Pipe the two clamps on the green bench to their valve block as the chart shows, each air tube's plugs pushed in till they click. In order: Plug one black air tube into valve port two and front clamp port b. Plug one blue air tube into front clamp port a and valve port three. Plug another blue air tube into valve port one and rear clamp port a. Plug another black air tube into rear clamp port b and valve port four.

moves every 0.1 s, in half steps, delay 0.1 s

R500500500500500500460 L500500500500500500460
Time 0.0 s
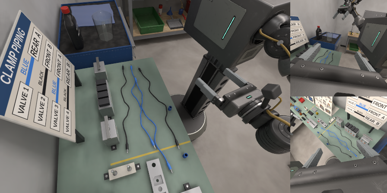C556 R506562407479573435406503533110e489517505 L554585330453507588588509546110e650604276

R496508502502506494460 L494504498500498497460
R489522501504514485460 L482510493498494493460
R480538502506524474500 L467520486496486489460
R472552503511534465460 L454528480494478482460
R468562505512542460460 L447534477492474478460
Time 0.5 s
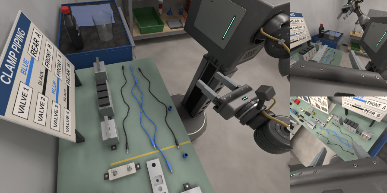C556 R502569407482579441413516547067e486520503 L548588328447513584584504553056e648603274

R467564506513546462460 L444536477492472475468
R467564506515548463471 L447538477492472475500
R469564506515548466500 L448536475492472475500
R468564505515548469500e481516466 L448538475492472475500
R468564505517550470500e482516465 L448540475490470474500
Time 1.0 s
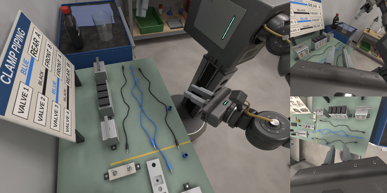C556 R495584409488589456443530577024e481524497 L536596323434529570571493570024e641602272

R468564505517552473500e489506466 L448540475490470474500
R469566506519552474500e494502464 L451540475490470474500
R468564507519552480500 L452542476492472475500
R470566509521554481500e485512455 L452544476490470474500
R471566507521554484500e491506451 L452546476490470474500
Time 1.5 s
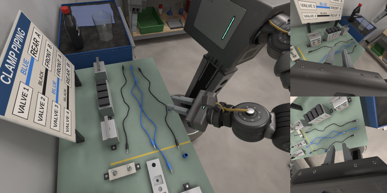C556 R487600410493597475490524596024e478527488 L523607317428549550549485586024e627602270

R469568506520554485500e491506448 L452546476490470474500e431482493
R469568506522556489500 L455548476490470474500e438468493
R471570507522556492500e491514438 L456548475490470474500e437458495
R471570507522556495500e495514437 L458550476492470472500e433458497
R472570506523556498500e494522435 L459552477492468472500e426456502
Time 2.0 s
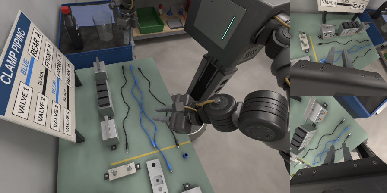C556 R479618412497600496539505592024e475530475 L511619311432568527522484596024e610597269

R474570507523556501500e490536433 L462554477490468471500e425456506
R474572507523556503500 L464558478489468473500e420456512
R475576508523556506500 L468560479490470471500e419456517
R477576507524554512500e504536423 L471562482492470472500e421458521
R479576506524554515500e507538418 L476566483492468472500e419460527
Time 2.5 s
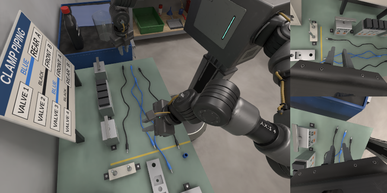C556 R473636413499599517577490563024e473539458 L502633306446584504493490599024e592587272

R481574505524554517500e508550421 L480568484490468474500e419464532
R485574506520550519500e504564431 L485566487491476480500e435474529
R488570505519544521500 L488562493493486486500e458488520
R492556506516536518500 L494550495498492493500e476496514
R497542503511526514500 L498536499500496497500e491502505
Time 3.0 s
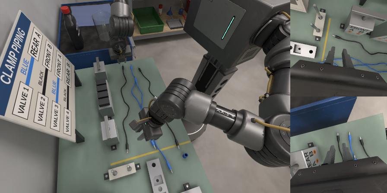C556 R468654415496593537597495523024e474552440 L497650302462592489472500596024e575580278

R502524501505516509500 L501520498e500504500
L502510501e500502500
R500502503
hold
hold
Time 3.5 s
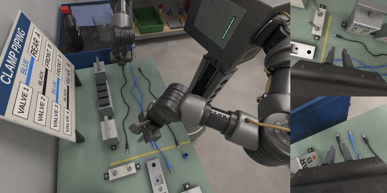C556 R468659415495591541599500513024e475558435 L497654302463592489471500596024e574580279

L477506494501500496476
L453516488502500494500
L439528483502500491500
L437540485503500490500
L443552484503500490500
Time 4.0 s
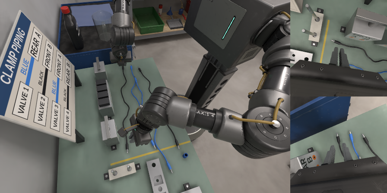C556 R468659415495591541599500513024e475558435 L486659299468594491471500596000e564582285

L455560486502500491500
L468556489
L481546495
L490530497
L496518499
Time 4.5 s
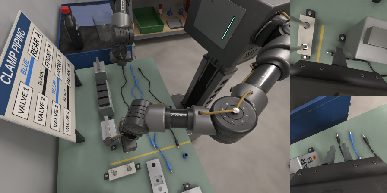C556 R468659415495591541599500513024e475558435 L479671297472596492471500596000e556587293

L502508501
L507502504
L519498508
L533498514
L544498515
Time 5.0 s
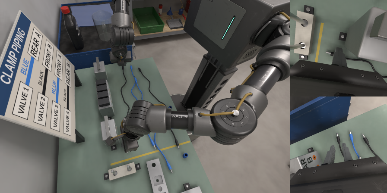C556 R468659415495591541599500513024e475558435 L482672299472596491471500596000e558589291

L550498518
L549498519
L544500518
L533500514
L519498508
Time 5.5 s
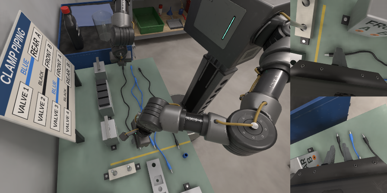C556 R468659415495591541599500513024e475558435 L493672303472596491471500596000e566589285

L507486504500496500500
L503474503500488500524
L502472501499470502500
L500478500497452500500e470474517
L500484500497440500500e460458524
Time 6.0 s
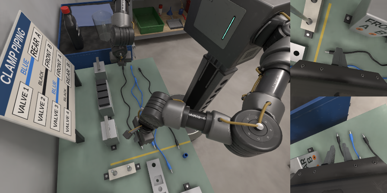C556 R469659415495591541599500513024e475558435 L494667303473595487458500591006e566588285

L500484500496440502500e453448532
L503484500496438502500e450444536
L503484500494438501500e447444542
Re501502498 L506486502496438499500e447446549
L502482504497438500500e451444553
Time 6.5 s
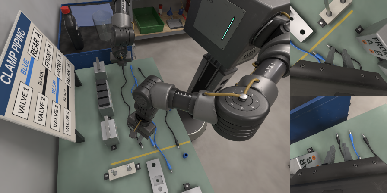C556 R468658415495591541599500513024e475557435 L495663303484594471415502553024e552573295

L503488505496438502500e452462556
L503486505496438502500e459466554
L505488509496438502500e460474555
R500500500 L504490511497438500500e462474559
L503490513497438500500e463484558
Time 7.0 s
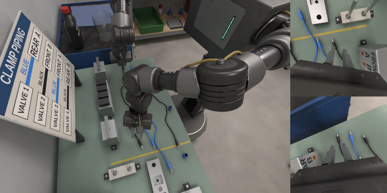C556 R468659415495591541599500513024e475557435 L496660305501593464400502502024e542565309

L504490514497440500500e466488557
L504490514496444502500e472500547
L504494511496450502500e476506542
L502496510497462500500e483502533
L501498508498474499500e487500528
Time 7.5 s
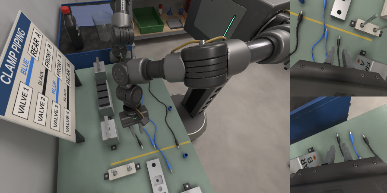C556 R468659415495591541599500513024e475557435 L496659308515592465408500460024e537564318

L501498506500486500500
L500498503500494500500
hold
hold
hold
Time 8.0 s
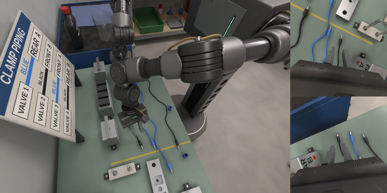C556 R468659415495591541599500513024e475557435 L496658309519592466412500452024e535564322

R498518509502500501500 L503516490
R499534517 L508534478
R498550524 L511548470
R497550523500498500500 L510552472499500502500
R496546520 L508546478
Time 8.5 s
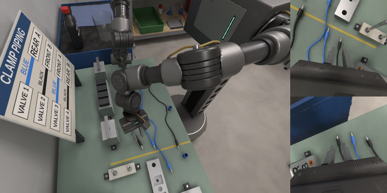C556 R468666419495591541599500513024e474562436 L498665304519592466412500452024e536568320

R497534516 L508536484
R498520512 L505522491
R499512507499500502476 L504514495500500500476
hold
R500502500500500500500
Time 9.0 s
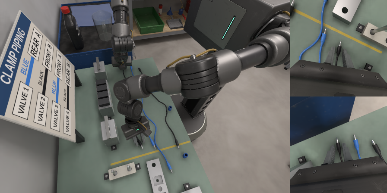C556 R467672422494591541599501514024e473567437 L499672301519592466412500452024e536574319

hold
hold
hold
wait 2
R501474498 L500486500
R501448496500496500500 L500474500500504500500
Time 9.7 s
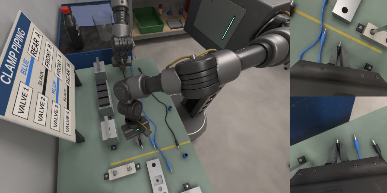C556 R468672422494591541599500514012e473568437 L499672301519592466412500452011e536574319

R501424486499482502500 L499460502500518500500
R503418477496468502500e513422500 L497456503500534500500
R504420467496456502500e519424492 L495454503500546500500
R503432461496452502500e522434489 L495458503502550501500
R504444454496452502500 L494464508502550501500
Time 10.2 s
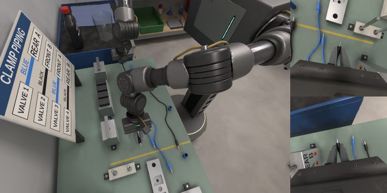C556 R468653415482592535591502540012e476550437 L498661302508592462402499479011e540562314

R505448447495452503500 L491464508502550501500
R505456440495452503500 L490466512500550500500e523466475
R508460434495452503500 L489464514500550500500e527478467
R510468431496452502500 L489466517502550501500e528484466
R510476428495452503500 L488468518502550501500e524480473
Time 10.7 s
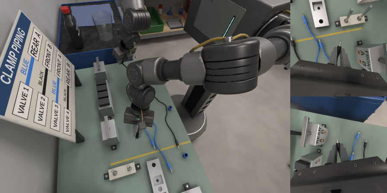C556 R469643402469592522570506571012e481541433 L496653304492592462402499518011e544555309

R510484425495452503500 L484474523502548501500
R510490425495452503500 L482478529500550500500e517488483
R508496424495452503500 L479486532500550500500e518500478
R509502422495452503500 L481494533500550500500
R509512422495452503500 L480508530502550501500
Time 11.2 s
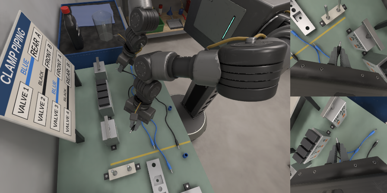C556 R471640381460592502531511594012e486538426 L491648312476592470421499561011e550552302

R509520422493450502500 L477518531502550501500
R508528427493450502500 L480526525502550501500
R506534433493452502500 L482528522502550501500
R505544437495452503500e483552496 L486534517502550501500
R503554440495454503500 L487538515502548501500
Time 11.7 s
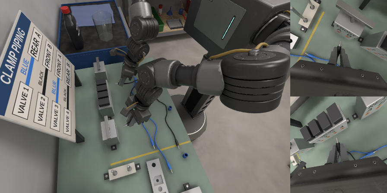C556 R473646365461591484494515599012e487543422 L487653318466592483450498587011e551555299

R498568449496466502500 L488542508500536500500e508546481
R493576461497480500500e489574488 L488542505500522500500e502552488
R493570477497490500500e487576494 L492536501500510500500e498540496
R493552489e489558501 L494526501e497520500
R496526499 L499512502
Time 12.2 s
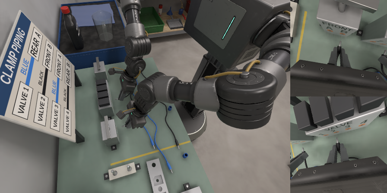C556 R472662355465590473472517594012e483560420 L484663319463592491471498596011e552564296

hold
hold
hold
hold
R498500499 L497500500
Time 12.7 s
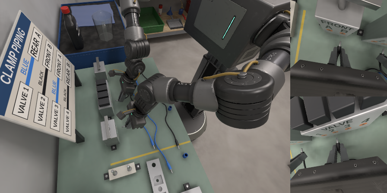C556 R472664355465590473472517594012e483564420 L484664319463592491471498596011e552565296

R494500498 L493500499
R493500496 L491500498
R491502495 L490500497
R490502497 L488500496
R491500498501500498500 L487500497
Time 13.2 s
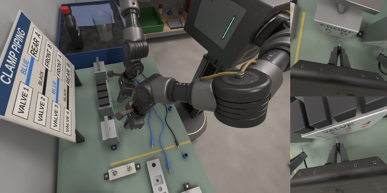C556 R470664354465590473472517594012e483564420 L482664318463592491471498596011e551566297

R491500498 L488500498
R490498497 L490500497499502502500
R490500497 L488500496
R491500498 L490500497
R491500498 L490498497
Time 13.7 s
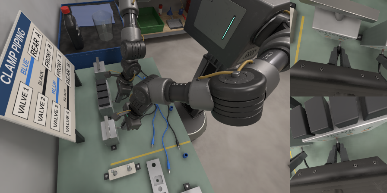C556 R468664353466590473472517594012e483565420 L479664318462592491472498596011e550566298

R490500497 L488498496
R488500496 L488498496
R488500496 L488500496
R487500494 L488500496
R484500495 L484500495
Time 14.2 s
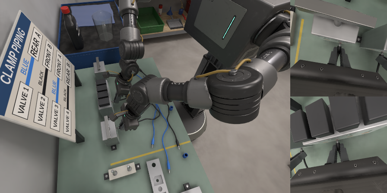C556 R466664353466590474472517595012e483565420 L477664317463592491472498596011e549567299

R484500495e496512502 L482500493
R484500495e492516509 L482500493
R482500493e493518505 L482502493
R478500492e496508505 L478502492
R475500490 L474502491
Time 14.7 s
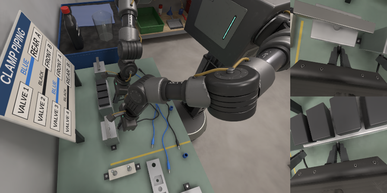C556 R465664352467591474472517595012e482568421 L475664317464593491472498596011e548568301

R472502490 L472502490
R472502490 L475502493
L476502491
hold
hold
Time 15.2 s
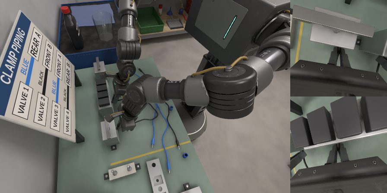C556 R464664352467591474472517595012e482568421 L474664316464593491472498596011e547568302

R485500493 L484502495
R491500495 L491502495
R498500499 L498500499
R503500500 L503500500
R504500501 L504500501
hold
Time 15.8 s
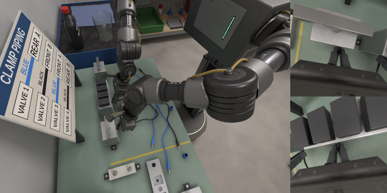C556 R464664352466590474472517594012e481568422 L474664316463592491472498596011e548567300

hold
R504500501500500500513 L503500503500500500513
hold
R504500501
hold
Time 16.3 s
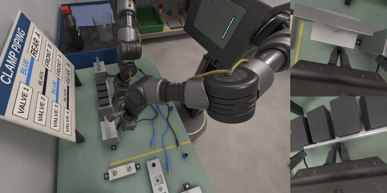C556 R464664352466590473472517594024e481568422 L474664316462592491472498596015e548567300

R500496503 L501496498
R508478512500504500500 L508484499501496498500
R517458524503512500500 L517470501501490498500
R527444543504526498500 L530456501500476500500
R532444559506542499500 L542454499500464500500
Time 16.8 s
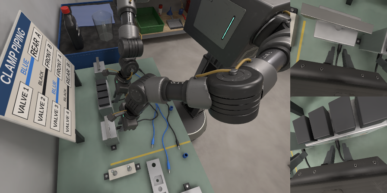C556 R466659355464590476477516596025e481562423 L477660316463592489467498594024e550564298

R530450574507550498500e510456498 L548458495498456499500e506464499
R526462578508552496500e511460496 L550468492498456499500e503468503
R525472583508552496500e513456497 L553476492498456499500
R527480587510554498500e519452492 L557482490500454497500
R527488590510554498500e518454494 L561486488500454497500
